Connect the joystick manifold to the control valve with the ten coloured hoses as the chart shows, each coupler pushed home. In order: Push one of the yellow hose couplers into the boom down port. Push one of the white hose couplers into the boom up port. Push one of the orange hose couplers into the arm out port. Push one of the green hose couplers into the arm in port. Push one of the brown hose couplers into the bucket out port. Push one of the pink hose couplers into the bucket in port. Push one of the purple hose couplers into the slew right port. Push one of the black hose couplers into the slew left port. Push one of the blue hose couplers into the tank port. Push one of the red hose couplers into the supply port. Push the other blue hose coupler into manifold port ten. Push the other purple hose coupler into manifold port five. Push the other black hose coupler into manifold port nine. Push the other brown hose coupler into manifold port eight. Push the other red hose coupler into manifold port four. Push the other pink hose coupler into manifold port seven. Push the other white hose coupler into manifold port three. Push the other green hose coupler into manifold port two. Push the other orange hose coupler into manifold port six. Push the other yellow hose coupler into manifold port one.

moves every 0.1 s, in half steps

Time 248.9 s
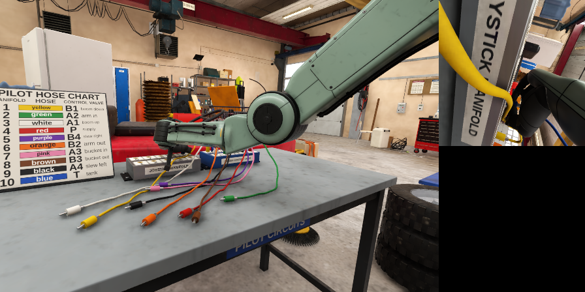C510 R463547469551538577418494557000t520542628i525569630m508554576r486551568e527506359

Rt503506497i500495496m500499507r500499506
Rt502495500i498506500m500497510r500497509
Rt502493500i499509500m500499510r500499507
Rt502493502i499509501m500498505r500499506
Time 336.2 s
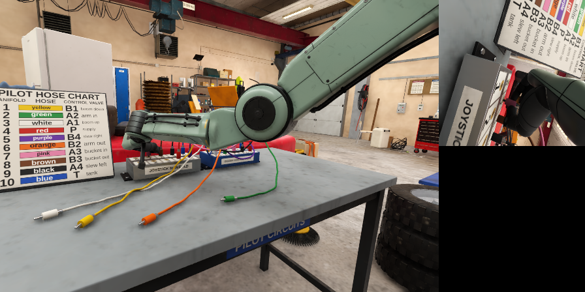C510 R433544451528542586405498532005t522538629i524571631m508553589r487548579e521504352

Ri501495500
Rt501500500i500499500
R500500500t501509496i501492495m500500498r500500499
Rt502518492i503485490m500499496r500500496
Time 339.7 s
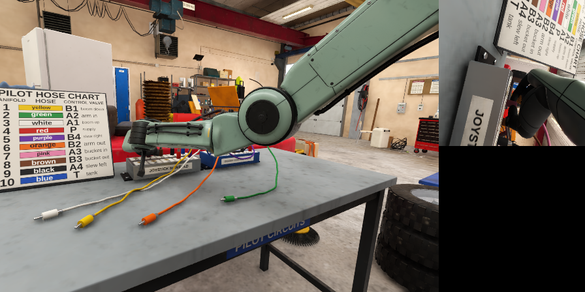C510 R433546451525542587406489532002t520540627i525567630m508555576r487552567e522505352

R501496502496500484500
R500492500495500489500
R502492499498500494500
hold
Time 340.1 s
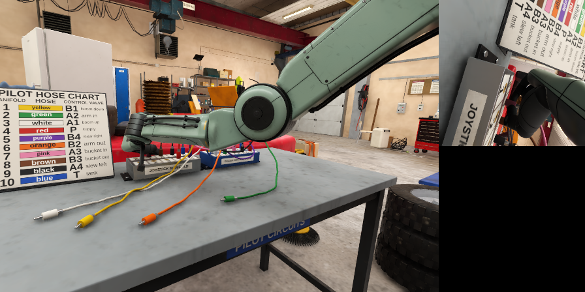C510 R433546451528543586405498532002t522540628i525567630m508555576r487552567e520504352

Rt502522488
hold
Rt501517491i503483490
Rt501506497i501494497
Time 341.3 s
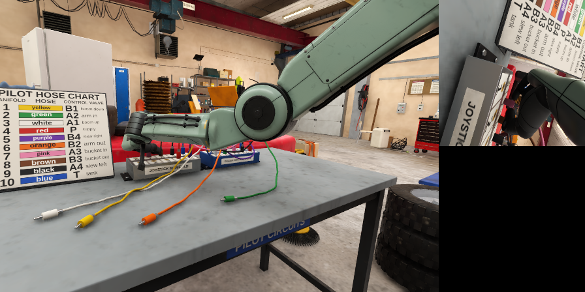C510 R433545451528542586405498532015t522531628i523578630m508553582r487549572e520504352

Rt501502500i500502500m500499508r500498507
Rt500504500m500500506r500500505
Ri500499500r500500504
hold
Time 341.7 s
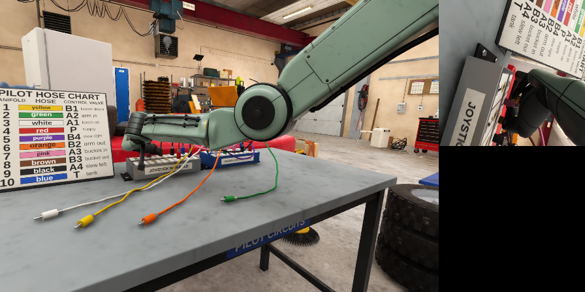C510 R433545451528542586405498532012t522535628i523578630m508552589r487548579e520504352

hold
hold
R498496494
R496488486
R492476471498500501500
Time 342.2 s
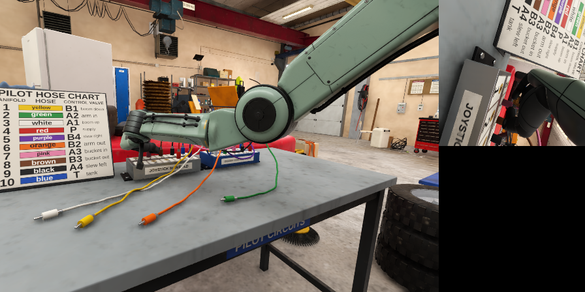C510 R432543449528543586405498532011t522535628i523578630m508552589r487548580e520504351

R487468453493502503500
R483470433482504510500
R481478419469506515500
R479492405455510523500
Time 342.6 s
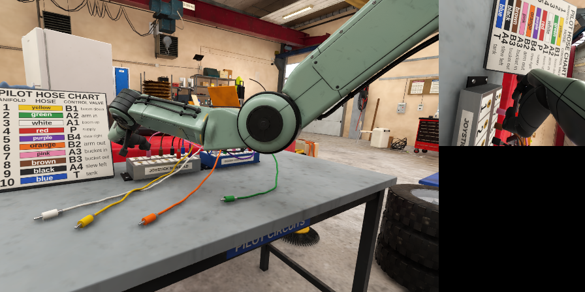C510 R428538432526560576407495535011t522535628i523578630m508552589r487548580e521508346

R481506397445512530500
R482514395440512532500
R482514395435514532500
R482516395435514532500
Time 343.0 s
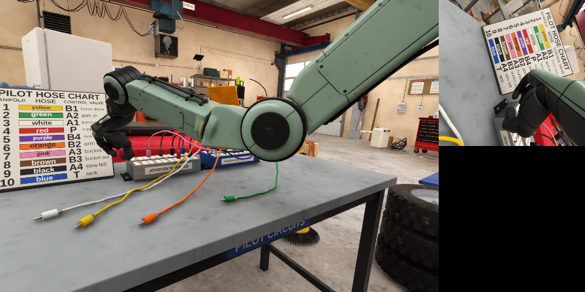C510 R423542407512591539412491547011t522535628i523578630m508552589r487548580e522510342

R484520396436512533500
R484524396436512533500
R485524398438512533500
R486522406441512529500
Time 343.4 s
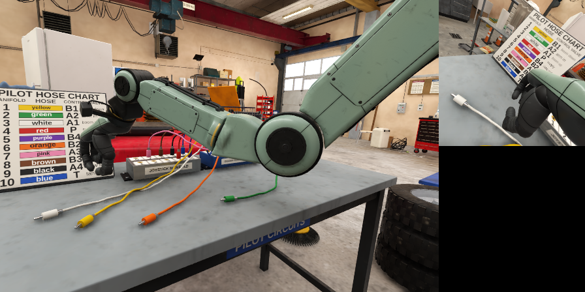C510 R419548382489599494419495558011t522535628i523578630m508552589r487548580e528515340

R488520416448510526500
R491516438461508521500
R494512461473506513500
R497506482
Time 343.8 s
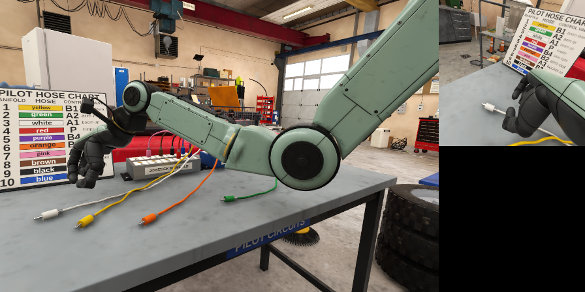C510 R417550369476592471422499563011t522535628i523578630m508552589r487548580e534520338

R498502496494500502500
hold
hold
R494508492
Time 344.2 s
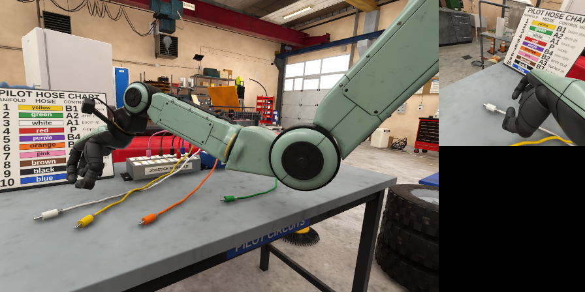C510 R416551369475592470422500563011t522535628i523578630m508552589r487548580e534520338

R486516482
R476526469500498500500
R468534461500496500500
R472538464500496500500
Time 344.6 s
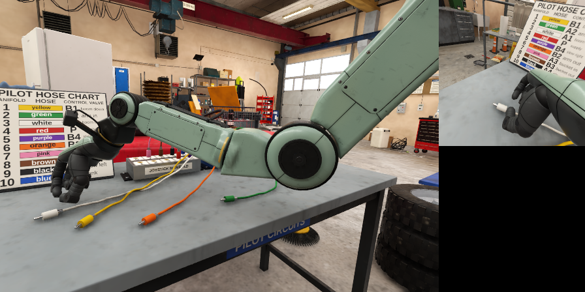C510 R411557362476592469421500561011t522535628i523578630m508552589r487548580e531519336

R480536474
R490532487
R498526494
R500520500
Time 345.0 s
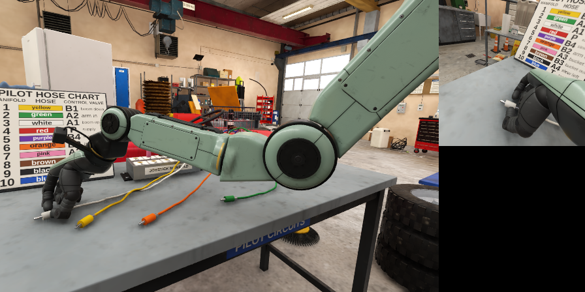C510 R409564359476592469420500561011t522535628i523578630m508552589r487548580e530518334

R500514500
hold
hold
Rt500501500i500497500
Rt500503501i501495501
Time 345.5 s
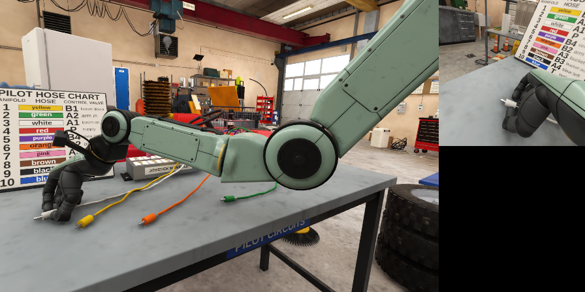C510 R408565359476592469420500561011t522535628i523577630m508552589r487548580e530518334

hold
Rt500503500i501495500
Ri500495500
Rt499502500i500495500
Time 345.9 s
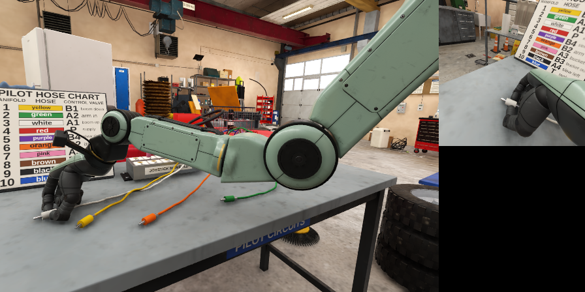C510 R408565359476592469420500561004t523538628i524571631m508552589r487548580e530518334

Rt500498500i500499499
Rt500506497i501493496m500500499r500500498
Rt501515493i503486491m500500496r500500496
Rt502521490i504481489
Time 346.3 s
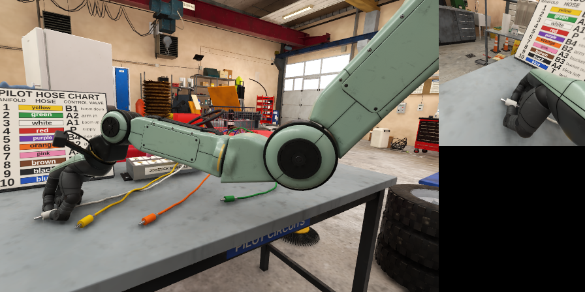C510 R408565359476592469420500561002t523539627i525568629m508552588r487548578e530518334

Rm500500496r500500496
Rt503521490i504481489m500500496r500500497
Rm500500496r500500497
Rm500500496r500501497
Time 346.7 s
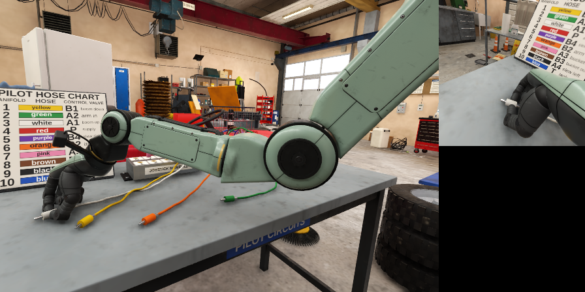C510 R409565359476592469421500561001t522540627i525568629m508553582r487549573e530518334

Rm500500496r500501497
hold
Rm500500497r500501497
hold
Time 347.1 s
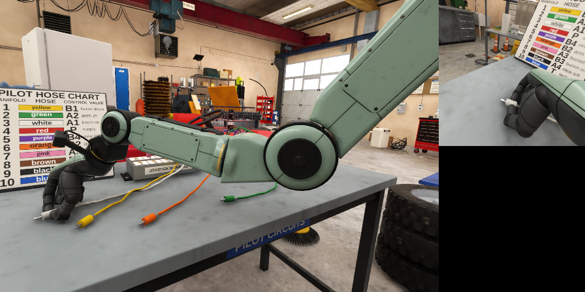C510 R409565359476592469421500561001t522540627i525568630m509553578r487550570e530518334

Rm500501498r500501498
Rr500502498
hold
R500498500
R500490500
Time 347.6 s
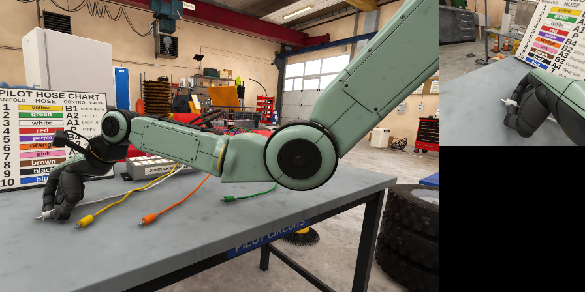C510 R409564359476592469421500561001t522540628i525568630m509554576r487552567e530518334

R502476506504500498500t503519490i504483490m500501499
R507460517508500494500t503515493i503486493m500501498
R516448532517500489500t502511495i502490495m500501498r499501499
R527444554527500482500m500500499r499500499
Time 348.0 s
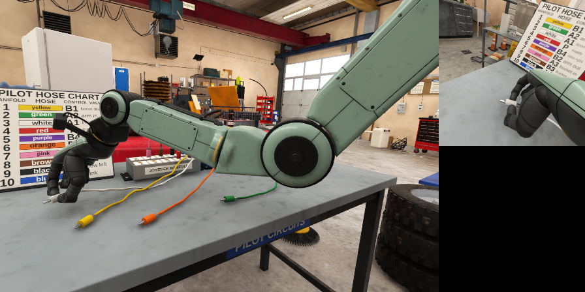C510 R412555365482596478421499561002t522540628i526568630m508555574r486553566e529518335

R536448574537500474500t503514493i500488493m500500501
R541452587543500469500t503516492i502486492r500499501
R545454592547500467500t503518491i503484491
R547456595549500466500t504520489i504482489
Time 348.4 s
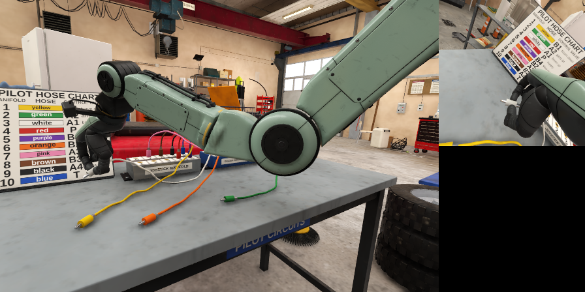C510 R422545385504599510420497560002t522540628i526568630m508555575r486552567e525514337

R547458595550500464500t504521489i503481489
R547458595550500464500
R547460595549500466500
R549460596549500466500
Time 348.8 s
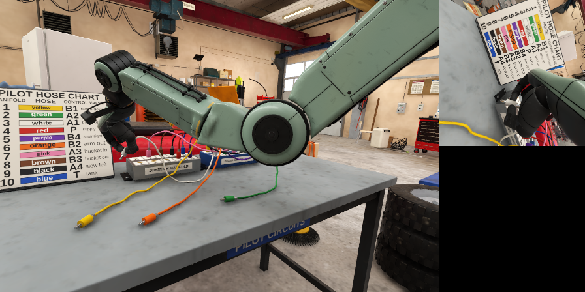C510 R434536408528585544419495559002t522540628i526568630m508555575r486552567e522511339

R550460598551500466500
R547462597551500466500
R546472594549500466500
R546482589544500471500
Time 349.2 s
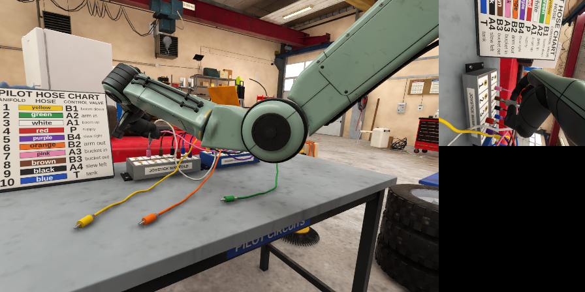C510 R445527430546555570419495558002t522540628i526568630m508555575r486552567e522510342

R541504576536500476500
R531530558525500483500
R522548541515500489500
R515558524
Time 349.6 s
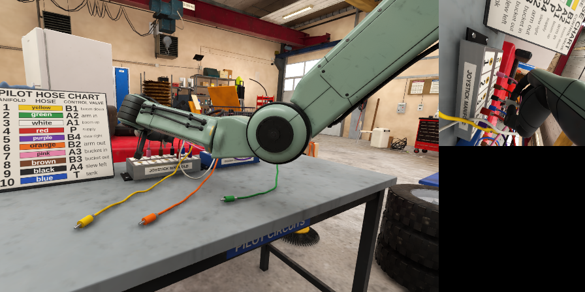C510 R451533442552538577418495558002t522540628i526568630m508555575r486552567e525511344

R509550511504498498500
R504532505t505520489i503483490
R503518501t505518491i502485492
Rt504514493i502489494m500500499r500501499
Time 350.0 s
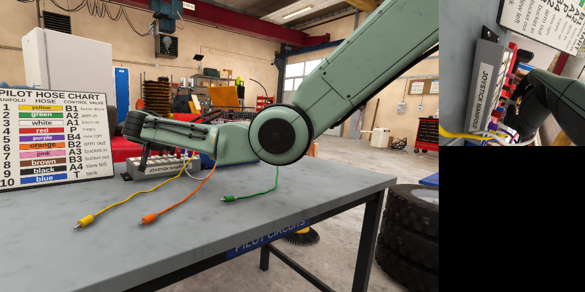C510 R452540443551537577418494557002t523540628i524568630m508555575r486552567e526512345

R500502500t503510496i502493497
hold
Ri501492496m500500501
Rr500499501
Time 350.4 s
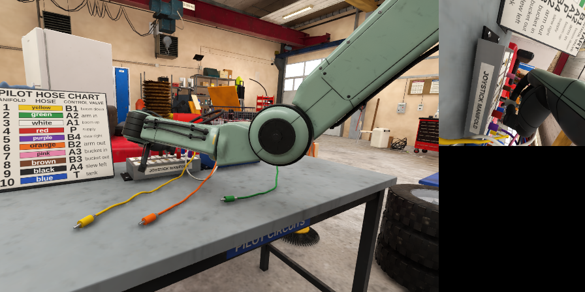C510 R452540443551537577418494557002t524540628i525569631m508555575r486553566e526512345

R500500500
R500506500
R500510500
R500514500
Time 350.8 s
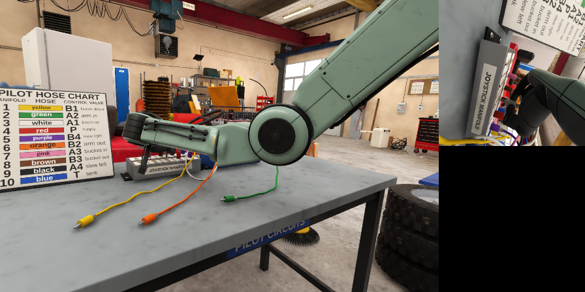C510 R452541443551537577418494557002t524540628i525569631m508555576r486552567e526512345

R500516500
R502514499
R502512499t502510495i502490494
Rt502512494i502488493
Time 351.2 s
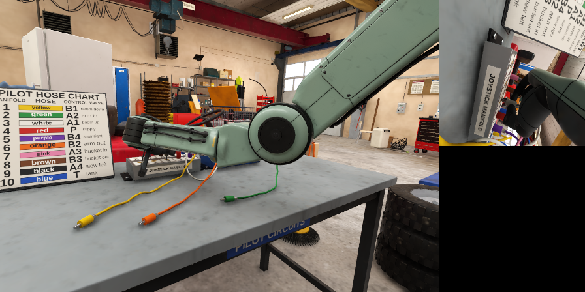C510 R452543443551537578418494557002t523540628i525569631m508555576r486552567e526512345

Rt503515493i503486492
Rt503517492i503484491
Rt503518491i503482489
Rt503520490i501479487
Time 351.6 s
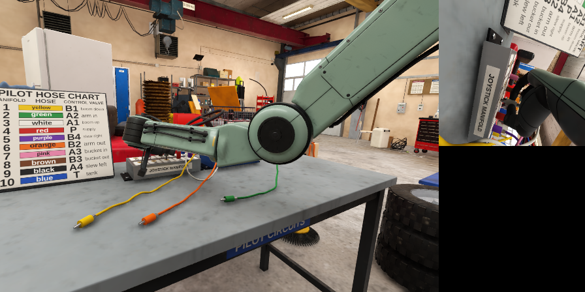C510 R452543443551537578418494557002t523541628i527569631m508555576r486552567e526512345

Rt503520489
Rt504520489i503480487
hold
R503506501
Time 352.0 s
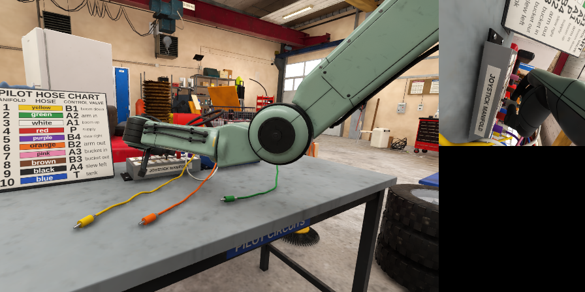C510 R452543443551538578418494557001t523541628i524568630m508555576r486552567e526512345

R503496501
R503490501
R503492501500500500500t503518490i504482489
Rt503514493i503486492m500500499r500501499
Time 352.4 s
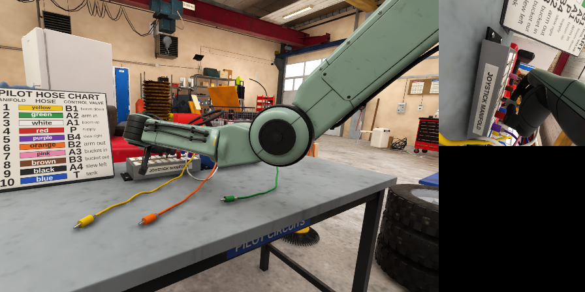C510 R453542443551538577418494557002t524541628i524568630m508555576r486552567e527512345

Rt502510496i502490495m500500498r500501498
Rt501508496i501491495m500500499r500501499
Rt501508496
Rm500500501r500500501
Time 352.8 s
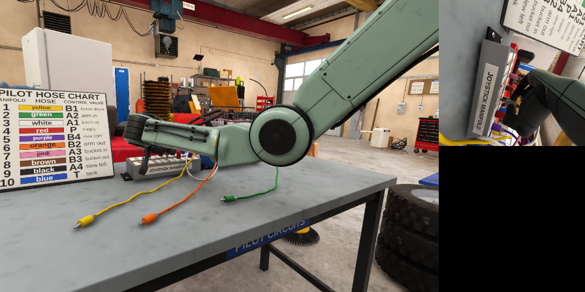C510 R453542443551538577418494557002t524540628i524569631m508555575r486553566e527512345

hold
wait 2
R500502500
R500506500
R500508500
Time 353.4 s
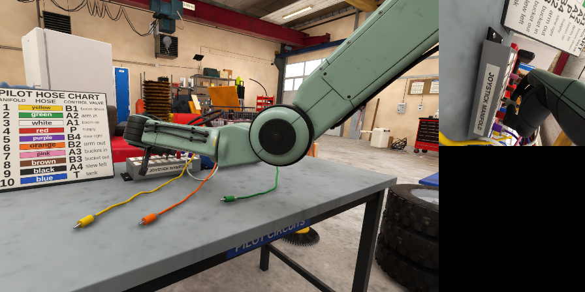C510 R453543443551538577418494557002t524540628i524569631m508555575r486553567e526512345

R500508500
hold
Rt502511495i502489494r500499500
Rt502513494i502487492
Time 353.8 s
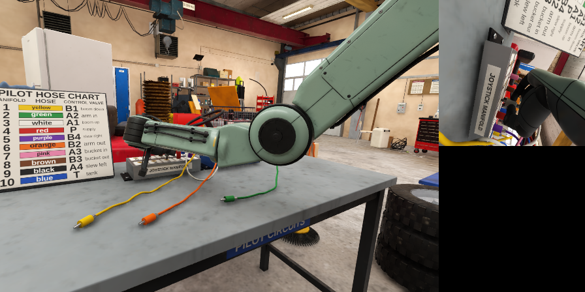C510 R452543443551538577418494557002t523540627i524568631m508555575r486552567e526512345

Rt502516493i503485491
Rt503519491i504482489
R502508499t503520490i504481488
R502512499i503480487
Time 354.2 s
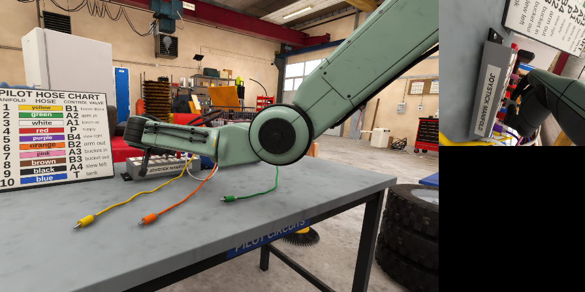C510 R452543443551538578418494557001t522541628i525568630m508555575r486552567e526512345

R501514502t504521489i504479487
R501514502
hold
R503514501
hold
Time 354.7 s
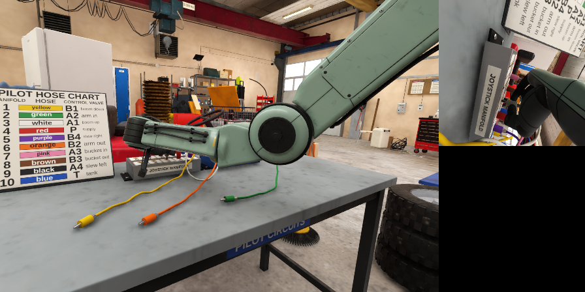C510 R452543443551538578418494557001t522541628i524568630m508555575r486552567e526512345

hold
R503498501
R503484501
R500484500
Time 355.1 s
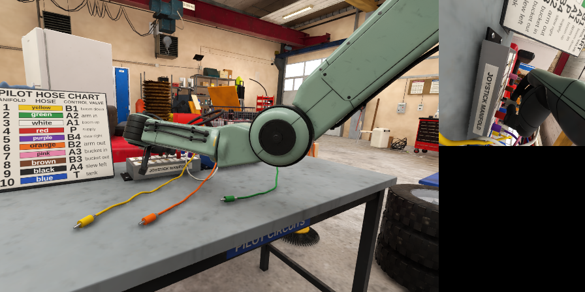C510 R452541443551538577418494557001t523541628i524568630m508555575r486552567e527513345

R501492497t504518491i504483490
R501500497t503514494i503486493m500500499r500501499
R500508500t502510496i502490495
R500512500
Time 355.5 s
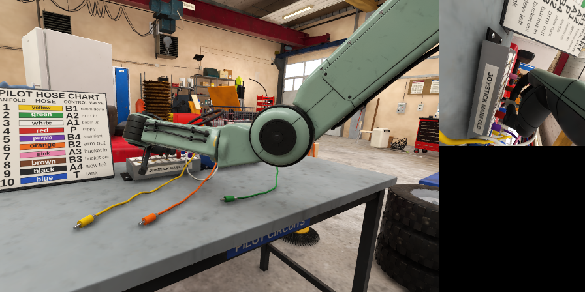C510 R453542443551538577418494557002t524541628i526568631m508555574r486553566e527513345

R500512500i500489494m500500501r500500501
hold
Rt503511496
Rt503514494i502486492
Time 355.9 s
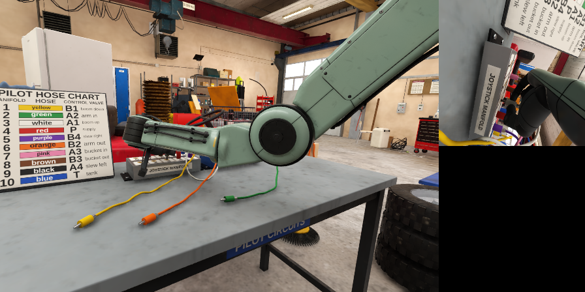C510 R452543443551538578418494557002t523541628i525568631m508555575r486552567e526512345

Rt503516493i502484491r500499500
Rt503519490i503482488
R502496499t504521489i504480487
R502488499t504522488i502478485
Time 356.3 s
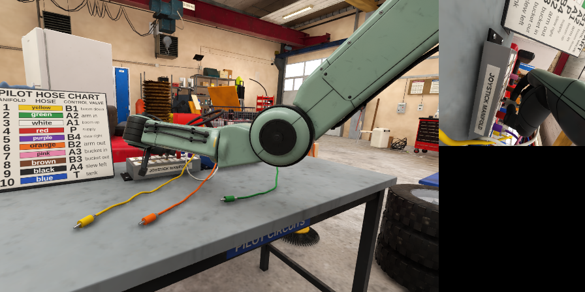C510 R453542443551538577418494557001t524541628i525568631m508555575r486552567e527513345

R500488500t503520489i503480487
R499496498t502516492i503484491m500500499r500501499
R499504498t502511495i502488494
R500508500t502510496i501489494
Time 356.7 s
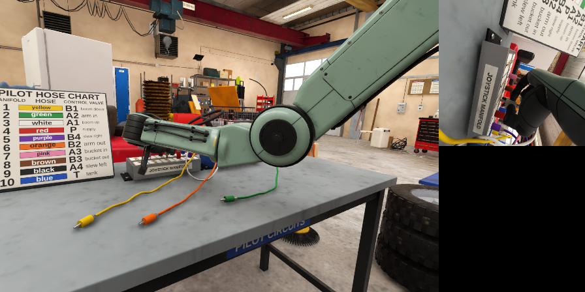C510 R453542443551538577418494557002t524541628i525568631m508555574r486552566e527513344

R500510500
R500510500t502511495m500500501r500500501
R500506500t502510495
Rt502511495r500499501
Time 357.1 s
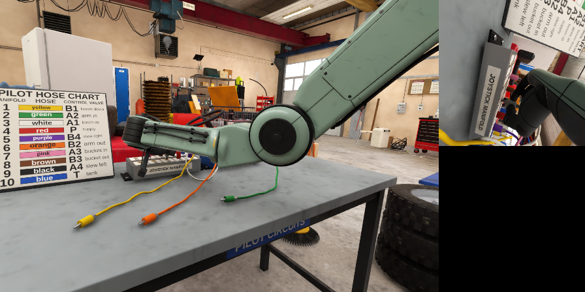C510 R452543442551538578418494557002t524541628i524568631m508555575r486552567e526512345

Rt502513494i503486492
Rt502516493i503484491
Rt503519490i504482488
R503496501t503521489i503479486
